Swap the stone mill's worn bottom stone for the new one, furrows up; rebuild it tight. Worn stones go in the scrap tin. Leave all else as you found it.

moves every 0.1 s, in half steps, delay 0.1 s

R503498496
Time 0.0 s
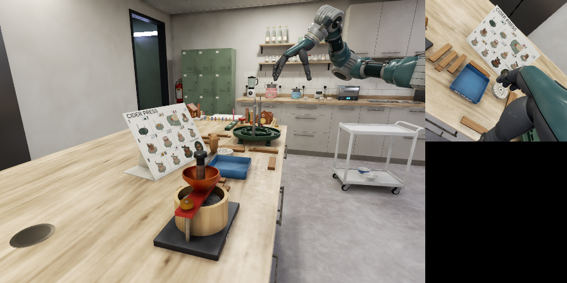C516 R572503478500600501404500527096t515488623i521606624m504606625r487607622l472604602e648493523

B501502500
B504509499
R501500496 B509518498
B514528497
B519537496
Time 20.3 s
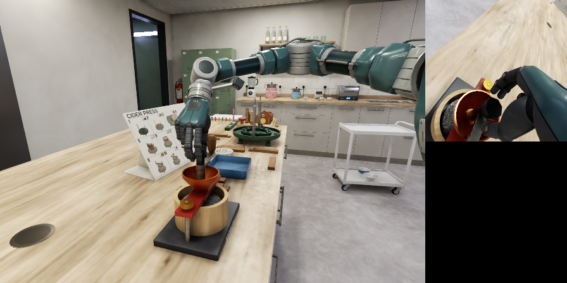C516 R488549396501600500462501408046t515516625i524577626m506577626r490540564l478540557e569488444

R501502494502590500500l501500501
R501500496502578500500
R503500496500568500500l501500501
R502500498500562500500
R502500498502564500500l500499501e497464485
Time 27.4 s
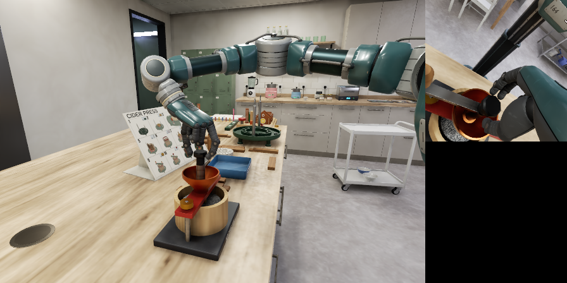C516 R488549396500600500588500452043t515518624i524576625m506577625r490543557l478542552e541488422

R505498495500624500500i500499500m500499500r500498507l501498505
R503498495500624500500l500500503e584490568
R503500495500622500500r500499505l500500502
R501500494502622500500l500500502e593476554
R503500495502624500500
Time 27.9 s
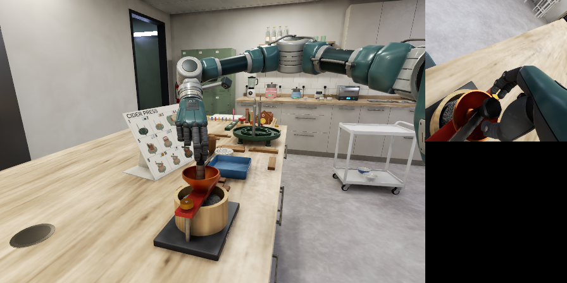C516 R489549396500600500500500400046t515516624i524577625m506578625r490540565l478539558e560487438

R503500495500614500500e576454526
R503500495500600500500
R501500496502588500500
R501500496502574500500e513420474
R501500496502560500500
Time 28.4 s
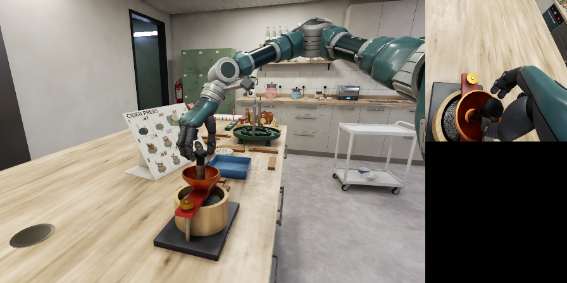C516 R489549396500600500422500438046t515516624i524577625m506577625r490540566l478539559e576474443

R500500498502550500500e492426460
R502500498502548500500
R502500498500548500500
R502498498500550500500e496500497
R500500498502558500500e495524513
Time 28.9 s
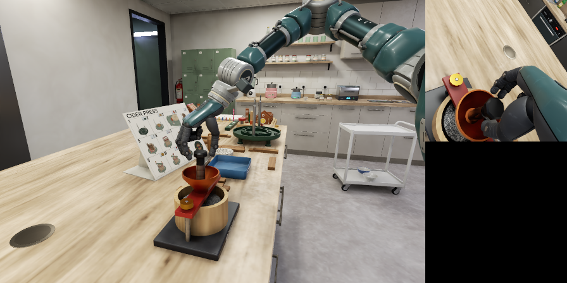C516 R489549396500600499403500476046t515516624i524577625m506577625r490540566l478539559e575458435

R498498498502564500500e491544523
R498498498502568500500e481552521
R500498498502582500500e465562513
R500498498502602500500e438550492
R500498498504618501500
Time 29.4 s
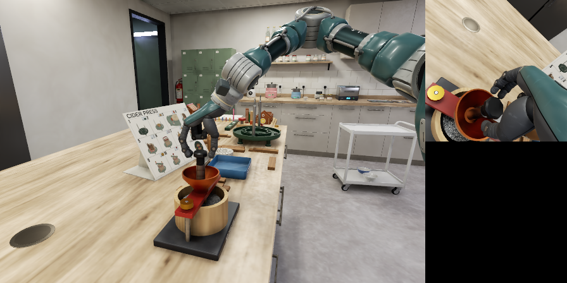C516 R489549396500600499407500538046t515516624i524577625m506577625r490540566l478539559e571468439

R501498496504622499500
R501498496504622499500e410494429
R502498498502622498500
R502498498502624498500e428504430
R502500498502624498500e437510436
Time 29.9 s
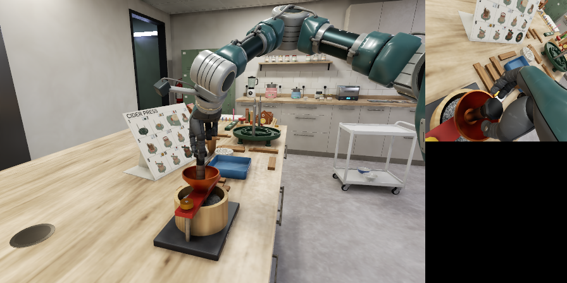C516 R488549396499600499487501599046t515516624i524577625m506577625r490540566l478539559e551470425

R501496496502622498500
R503498496502620498500e459516453
R503498496502588498500
R501498496502542500500
hold
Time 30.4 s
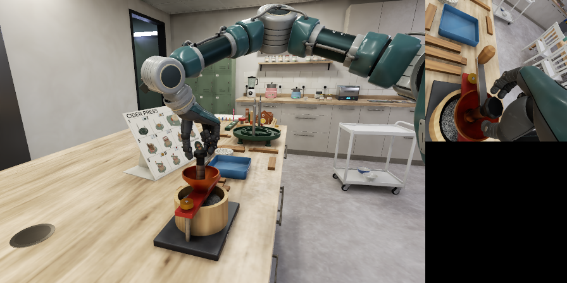C516 R488549396500600500572500569046t515516624i524577625m506577625r490540566l478539559e539473413

hold
Rt500501500m500499500
R501498496500498500500t500507500i500494500m500493500
R501498496500496500500t500512500i500489500m500489500e499494496
R500498498500488500500t500511499i499495500m500495499r500500499l501500499
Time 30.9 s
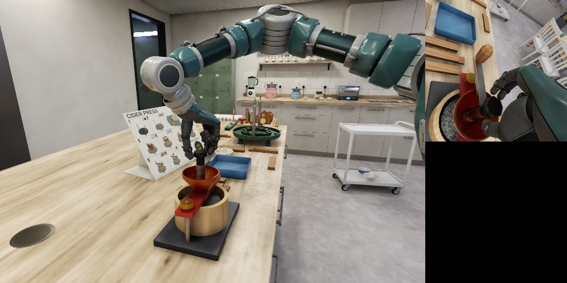C516 R489549396500600500572500569039t515519624i524574625m506574626r490540566l478539559e539474412

R500500498500450502500t502525493i498489498m500489496r500500497l501500498
R502500498498408502500t504539483i497482494m500481491l501500497
R502500498498382500500t504541481i498479493m500479491r500500497e541466531
R504500501500378500500t504542480i498477492m499476490r500500497l500500498
R502500500500378500500r500500497l500500498
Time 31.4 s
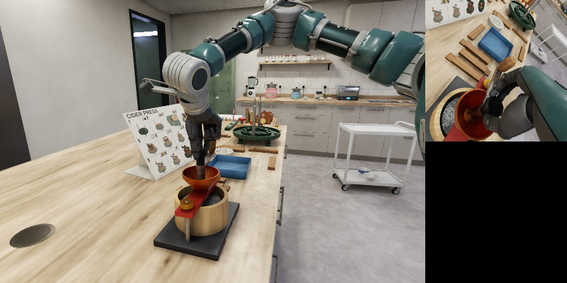C516 R488549395500600499515500599029t516526624i524569625m506571625r491540563l479539557e543468416

R502500500498378500500i497478493r500500497l500500498e570490565
R502502498498378500500t502540482i497480494m501479492r500500497l500501498e581516582
R502502498498378502500t501537484i497483495m501482493l500501498
R500502498496378501500t500533487i498485496m501484494r500501498l500501498
R500504498498382500500t500529489i498487496m500486495r499501498l500501498e589532565
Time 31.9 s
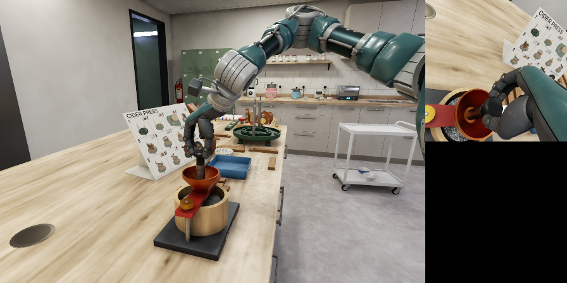C516 R489548396500600500421500561029t517525624i524568625m506570625r491540559l479540553e562469433

R500504498498396500500t499526491i498489497m500487496
R499502496498412502500t499525492i498490497m500488496r499501499e551518529
R501504496496422499500l500501499
R499502496498426500500t500529490i499489497m500487496r500502499
R499502496498428500500t501534487i498486496m500484494e518556524
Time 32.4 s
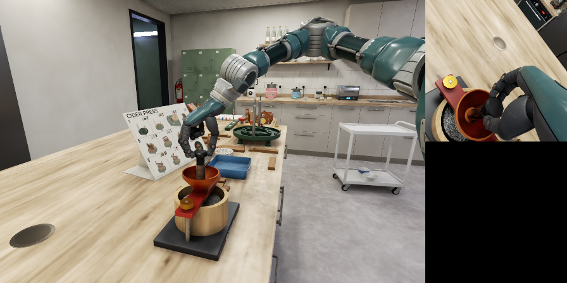C516 R489548396501600501403501477030t515524624i524568625m506569625r490541557l478542551e578475444

R499502496496428501500t502538485i498485496m500483494e511582527
R499500496496426499500t503539484e501596523
R497500495498420500500e485596511
R497500495498412500500t503537485e469596500
R497498495496400499500t502536486i498487496m499485494
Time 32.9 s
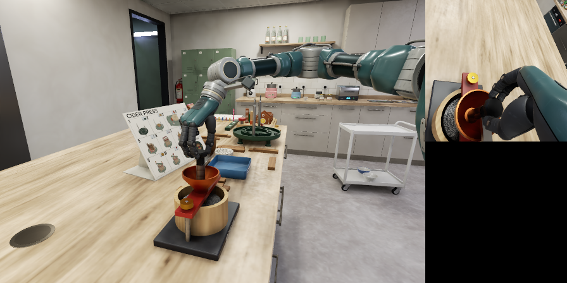C516 R489548396500600501432501426029t516524624i524567625m506569625r490542556l478542551e578491448

R497498495496388499500t501534487i498488496m499486495
R497498495496380499500t500532489i498489497m500487496
R497498495496378499500t499530490m500488496e399512443
R495496495496376499500t499528490i498489497e399492435
R495496495498376500500t498527491m500488496
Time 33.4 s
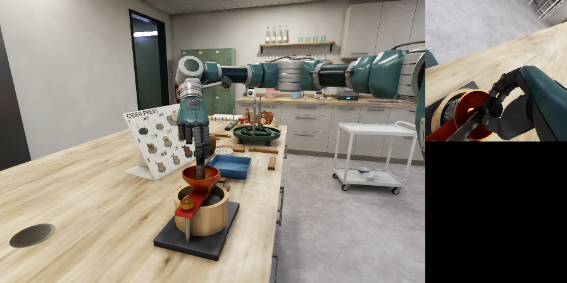C516 R489549397500600501535501406029t517524624i524568625m506569625r490542556l478542551e555501437

R495496493498378498500t498528491
R497498493498378498500t498531489i498485496m500485495
R497498493498378498500t498534487i498484495m500483494
R499496494498378498500t498533487i498483495e456398434
R501496494500408498500t497532487
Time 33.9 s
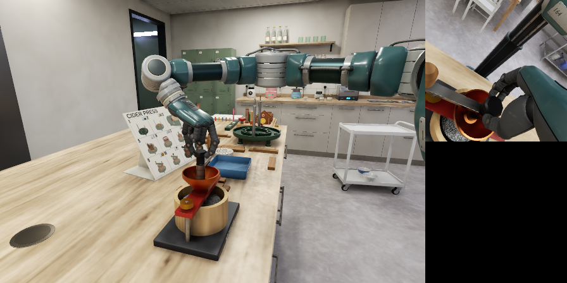C516 R489549396500600500597500475029t517526624i524569625m506571626r490542556l478542551e541497423

R501496494500454498500
R501496494500486500500t498530488i497485495m499483493
hold
Rt500527490i497486496m500483494
R502496492500502500500t500514497i499494499m500492498
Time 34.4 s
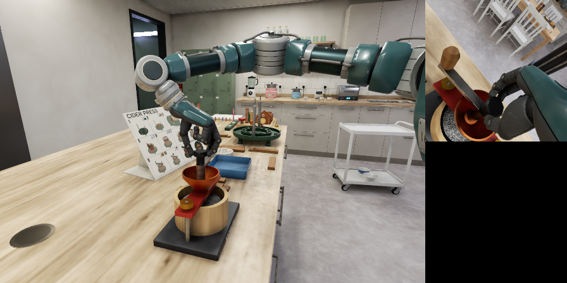C516 R489549396500600501600500507029t514526624i524569625m506571626r490542556l478542551e538488418

Rt501500500i501500500m501500500
R502498492500504500500t500499500i501501500m500501500
R502498492500506500500t500499500i500502500m500502500
R501498494500534500500t499499500i499502500m500502500e502502502
R501498494500578500500t499498500i499503500m500503500
R503498496502612500500t500492500i499507500m500505500r500499504l500500502e527512538
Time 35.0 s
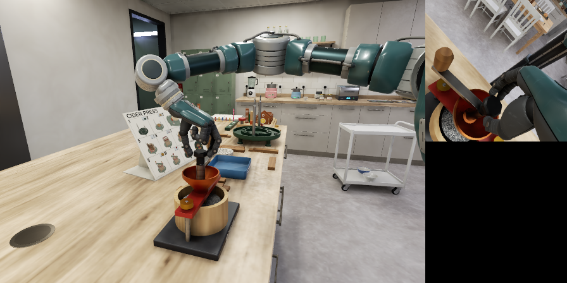C516 R488548396500600500600500491035t515523624i525573626m506574626r490542556l478542551e538488418

R504500499500622500500t500493500i499507500m500503500l501498505
R504498499500622500500i499503500m500501499r500497505l501497505e560504565
R505500497500622500500r500499505l501498505
R503500495502622500500i500498500r500499505l500500503e584492568
R503500495502624500500r500501503l500500502
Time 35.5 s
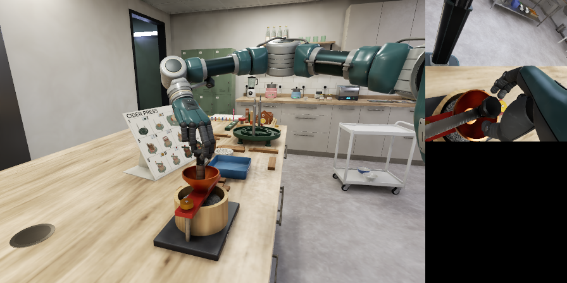C516 R488549396500600500541500409047t515516624i524578626m506577625r490540563l479539557e551489432

R503498495502624500500r500500502l500500502e595478556
R503500495500624500500
R501500494500614500500r500500501e576460528
R501502494502600500500
R501500496502588500500e536432493
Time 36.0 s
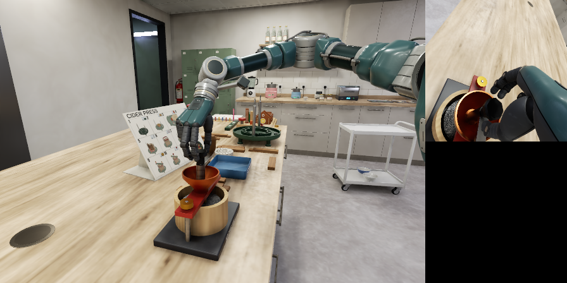C516 R489549396501600500443501418046t515516624i524577626m506577625r490540566l479540559e573483445

R503500496502576502500
R502500498502564500500
R501500496502556500500
R500500498500554500500e486432458
R502498498500554500500e491462474
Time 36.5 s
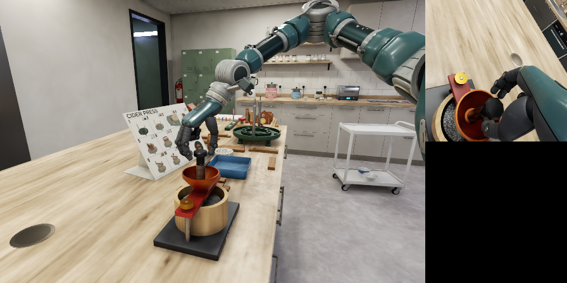C516 R488549396500600500405500468046t515516624i524577626m506577625r490540566l479540559e576460436

R502500498502558498500e494502499
R500500498502564500500e491532514
R498498498502566502500e485546522
R498498498502574502500e472554517
R500498498502594500500e447548497
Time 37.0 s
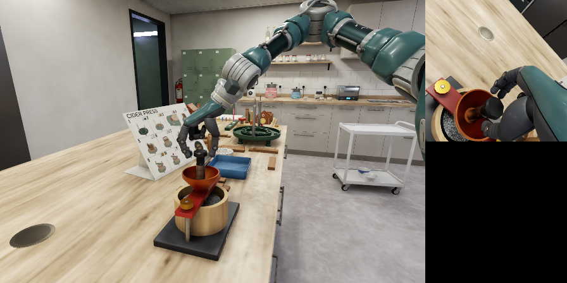C516 R489548396500600500401500515046t515516624i524577626m506577625r490540566l479540559e574463437

R500498498502614498500
R500496498504622499500
R501498496504622499500e408490428
R502498498504622499500
R502498498502624498500e424510431
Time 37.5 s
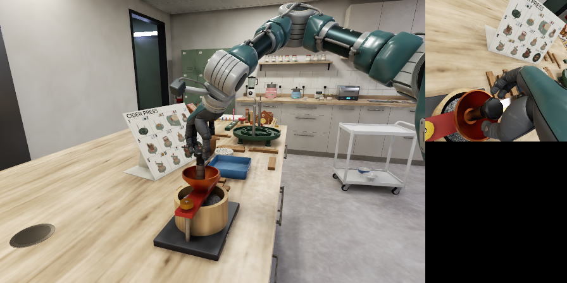C516 R488548396499600499459500591046t515516624i524577626m506577625r490540566l479540559e556468429

R502498498502624498500e434510433
R503498496502622498500
R501498496502622500500e454526456
R501498496502604500500
R501498496502560500500
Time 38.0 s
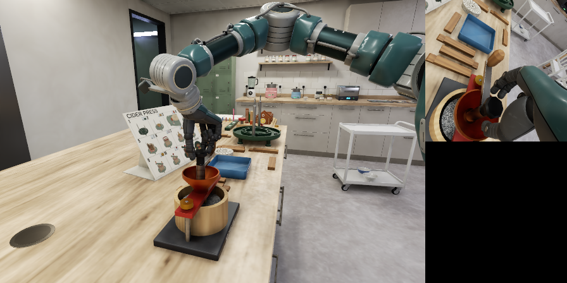C516 R488548396500600500566500575046t515516624i524577626m506577625r490540566l479540559e539473413

hold
R503500496500502500500
R503498496
Rt500504500i500495500m500496500
Rt500510500i500490500m500490500
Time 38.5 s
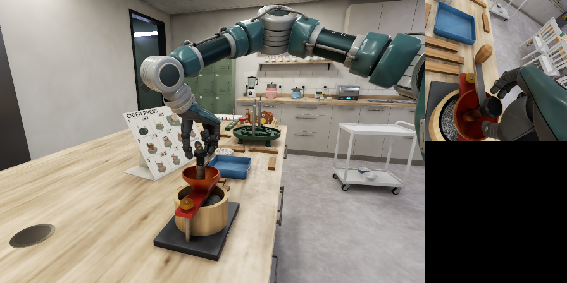C516 R489548396500600500573500569046t515516624i524577626m506577625r490540566l479540559e539474413

R500498498500498500500t500504500i500498500m500499500
R500498498500496500500t501517497i499492498m500493498r500500498l500500499
R500500498500478500500t503530490i498486496m499486495r500500497l500500497
R502500498500436500500t505544480i497476493m499477491l501500497
R502500498498398500500t504537484i498480494m499480492r500500497e532470525
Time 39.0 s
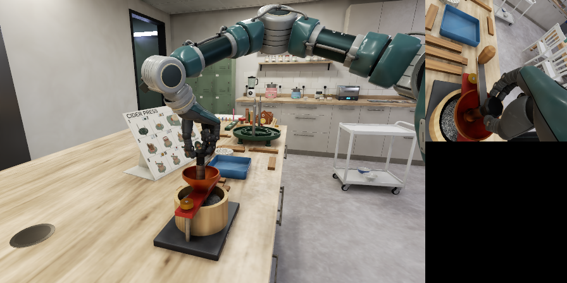C516 R488549396500600500565500576030t515526624i524570625m506571625r490540564l478540558e539473413

R504500499498380500500t503530489i498484496m500484495r500500497l501501498
R504500499498378500500t503534486i498482495m500482494l501500498e554472546
R502502500498378500500t503538483i498480494m500480493r500500497l500500498
R502502498498378500500t503541481i498480493m500480492l500500498e572490566
R502504498498378502500t503539483i497482494m500482493r500501497l500500498
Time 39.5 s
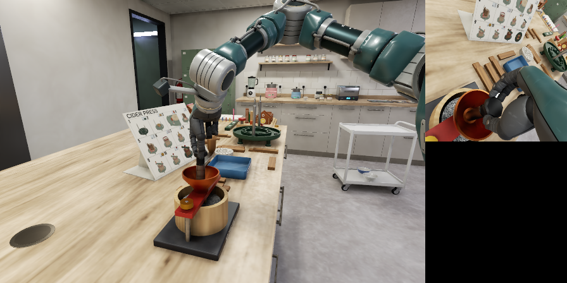C516 R488548395500600500467500594029t516525624i524568625m506570625r490540560l479540554e550467423

R501504496496378501500t502537485i497483495l500501498e591538586
R501504496496378499500t501534486i497485495m500484494r500501498l500501498
R501504496496384499500t501531488i498486496m500486495
R501504496498400502500t500529489i498487496m500487495r499501499l500501499e567528540
R501504496498414502500t500528490i499488497m500488496
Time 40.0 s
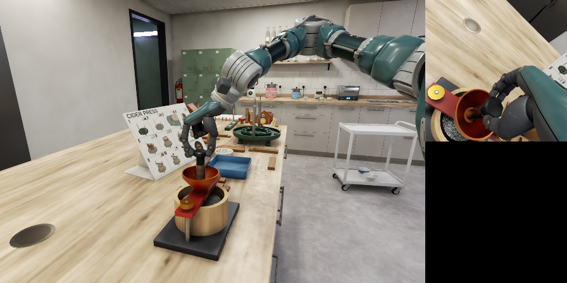C516 R489548396500600500402500519029t516524624i523568625m506570625r490541557l478541552e572473441

R501504496498422500500
R499504496496426499500t502533488i498486496m499486495r500501499
R499502496496428499500t503535486i498485495m499484494e512556521
R499502496496428499500t503536486r500501499e502580521
R499502496496422499500i498485496e492596517
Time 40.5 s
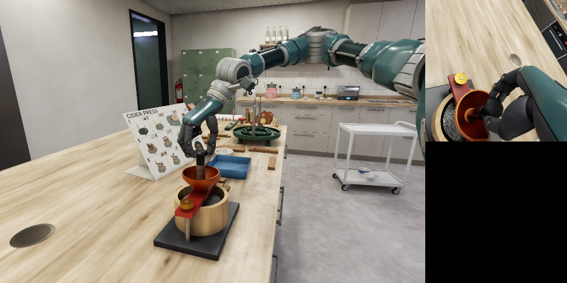C516 R489548396500600501411500454029t515524624i524568625m505569624r490542556l478542551e580480446

R499500496496414499500t503537485
R499500496496406499500t502536486
R497500495498394500500
R497500495498384500500e414528462
R497498495496378499500t501534487i498486496m500486495
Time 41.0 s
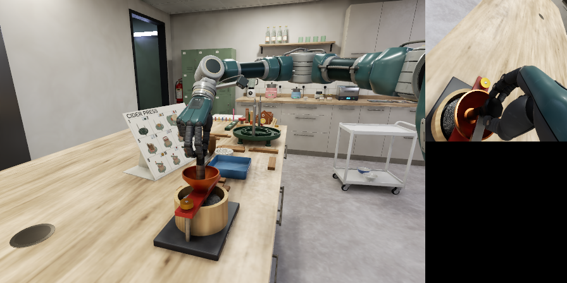C516 R489548396499600501472501404029t516524624i524568625m505569624r490543556l478542551e572496446

R497498495496378497500e397508436
R497498495498378498500
R497496495498376500500t499533487e411498427
R497498493498376498500e421484425
R497498493498378498500e430448422
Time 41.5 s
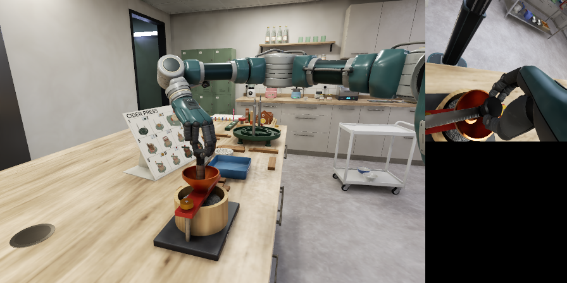C516 R489548397499600500571501429029t517525624i524569625m505570625r490543556l478542551e549498431

R497498493498378498500t498531488e449436428
R499496494498390498500
R499496494500430498500
R501498494
R501498494500496500500
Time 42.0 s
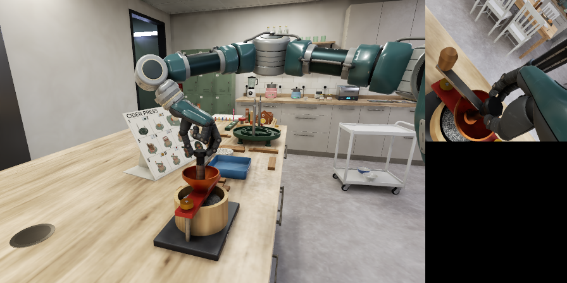C516 R489548396500600500600500506029t515526624i524569625m505571625r490543556l478542551e538488418

Rt500531488i498484495m501483494
hold
Rt500523493i498488497m500487496
Rt500507499i499497500m499496499
R502498492500502500500t501500500i499501500m499500500
